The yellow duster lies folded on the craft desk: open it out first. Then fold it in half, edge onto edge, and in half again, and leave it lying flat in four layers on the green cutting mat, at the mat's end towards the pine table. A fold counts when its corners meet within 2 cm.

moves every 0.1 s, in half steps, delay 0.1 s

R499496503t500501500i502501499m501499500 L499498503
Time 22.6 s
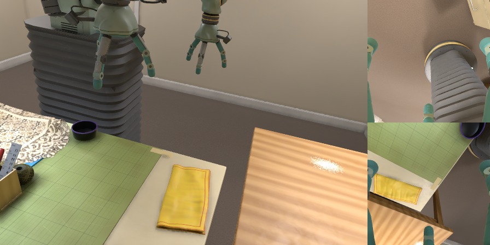C530 R467561407500600500529500596142t500418647i571541647m429541647e485515474 L527584506500600500472500404142t500582647i571459647m429459647e517523575

Rt500503500i514508491m506497501
Rt500522506i520512487m522487506
Rt500533507i519511486m522487505
Rt500533505i513507489m522487503
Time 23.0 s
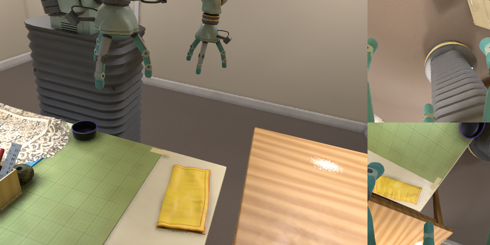C530 R467561407500600500529500596141t500431650i586550638m442534650e485515474 L527584506500600500472500404142t500582647i571459647m429459647e517523575

Rt500525501m522487500
Rt500516499m522487499 L497496503
Rt500512498i501501499m519489497
Rt500509497m513493496
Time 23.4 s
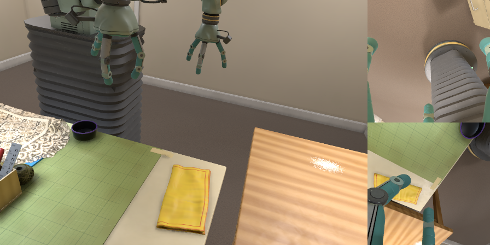C530 R467561407500600500529500596105t500464653i595554630m469518651e485515474 L527584506500600500471500404142t500582647i571459647m429459647e517523575

Rt500508497m509495496
Rt500509495
hold
hold
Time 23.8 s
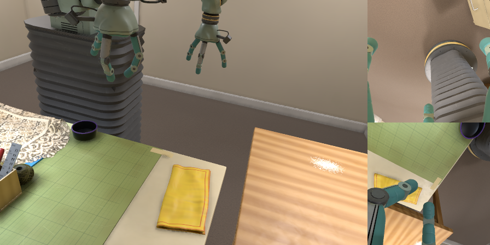C530 R467561407500600500529500596088t500476647i595555629m480511647e485515474 L527584506500600500471500404142t500582647i571459647m429459647e517522575

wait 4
R498494505
R496494506
hold
hold
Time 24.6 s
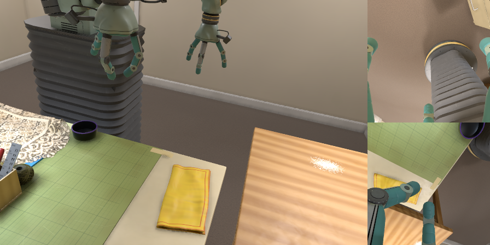C530 R467561408500600500529500596087t500477647i595555629m480511647e485515474 L527584506500600500471500404142t500582647i571459647m429459647e517522575

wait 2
R499500503 L499502503
R499512503e502522499 L499514503e500520496
R499530503e502538499 L499532503e500536496
R499550503e502556499 L497550503e500554496
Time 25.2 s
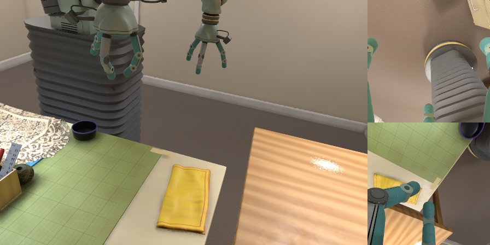C530 R467561408500600500529500596087t500477647i595555629m480511647e485515474 L527584506500600500471500404142t500582647i571459647m429459647e517523575

R499560503e502566499 L498562501e501564497
R499558503e502566499 L496558502e501562497
R499552503e502560499 L499552503e498556496
R499536503e498548501 L497536503e498546496
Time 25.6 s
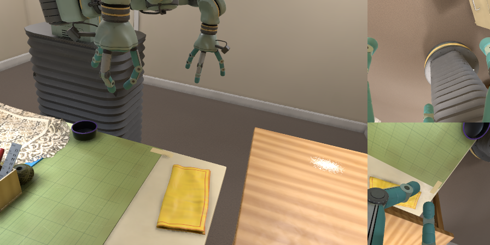C530 R467571408500600500529500596087t500477647i595555629m480511647e485524474 L527594506500600500471500404142t500582647i571459647m429459647e517532575

R497520503
hold
hold
L499498503
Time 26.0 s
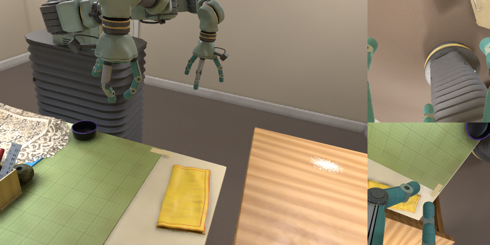C530 R467575408500600500529500596087t500477647i595555629m480511647e485529474 L527598506500600500471500404142t500582647i571459647m429459647e517537575

hold
hold
hold
hold
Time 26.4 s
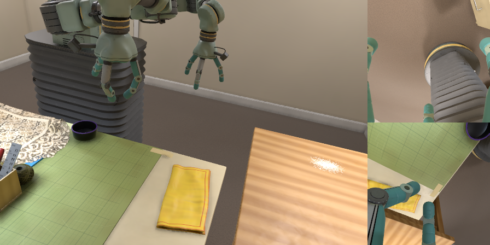C530 R467576408500600500529500596087t500477647i595555629m480511647e485530474 L527598506500600500471500404142t500582647i571459647m429459647e517537575

R497498503500502500500
R497498503500504500500
R496500502500506500500
R494500502501510502500e499500498
R492502501501514502500
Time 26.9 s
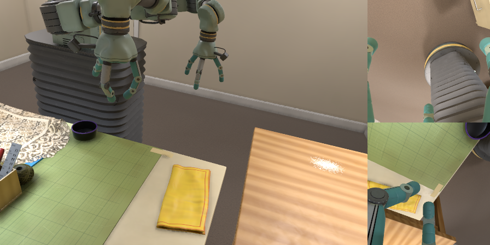C530 R467576408500600500531500595087t500477647i595555629m480511647e485530474 L527598506500600500471500404142t500582647i571459647m429459647e517537575

R492502501503516501500
R490502502503520501500e500504494
R490504502503522503500e499502492
R488506503503526503500e498498494
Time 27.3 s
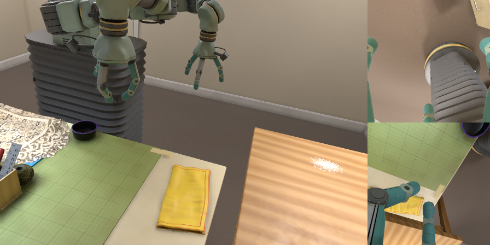C530 R466577408499600502540499592087t500477647i595555629m480511647e485530473 L527598506500600500471500404142t500582647i571459647m429459647e517537575

R488506503504528505500e497498493
R486508502504532505500e497498493
R484508503504536505500e497496493
R484510503505538507500e497500488
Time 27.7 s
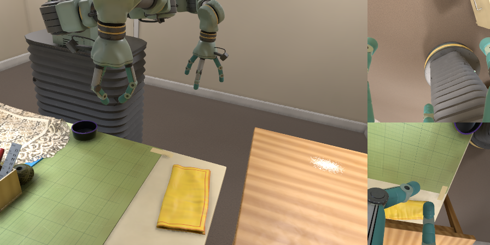C530 R464578408497600504554498584087t500477647i595555629m480511647e484529472 L527599506500600500471500404142t500582647i571459647m429459647e517537575

R482510503503540507500e497500488
R482510503503542507500e497500488
R481512501503546507500e495496489
R479512502504548509500e495496487
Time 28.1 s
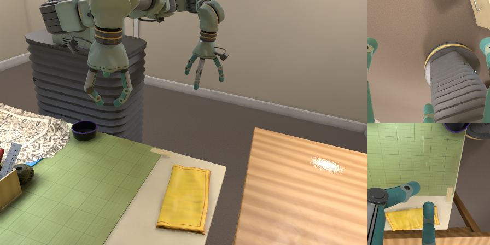C530 R461580408495600508571498570087t500477647i595555629m480511647e483528471 L527598506500600500471500404142t500582647i571459647m429459647e517537575

R479514502505550511500e494496485
R480514504505552511500e495496487
R480514504503554512500e494496485
R480514504503556512500e494496485
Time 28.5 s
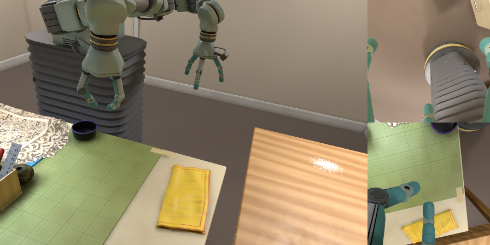C530 R458583408492599512588502547087t500477647i595555629m480511647e482526469 L527598506500600500471500404142t500582647i571459647m429459647e517537575

R478516505502558514500e494496485
R478516505502560514500e491492484
R478516505501562517500e491494484
R478516505501564517500e492494486
